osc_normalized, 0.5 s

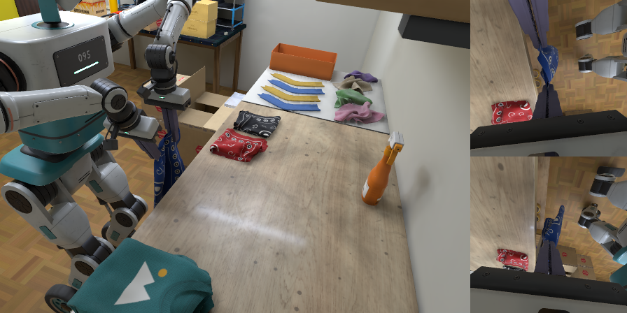R 386 -74 948, 10 48 -87, -100 6 -8, 3. L 392 39 943, 7 10 -99, -100 5 -7, 2. Base. Camera 763 -703 1466, -18 79 -58, 96 28 9

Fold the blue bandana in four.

[0.400, -0.017, -0.117, -0.020, -0.288, 0.004, 0.96, 0.409, -0.020, -0.124, -0.016, -0.301, -0.002, 0.98, 0.000, 0.000, 0.000]
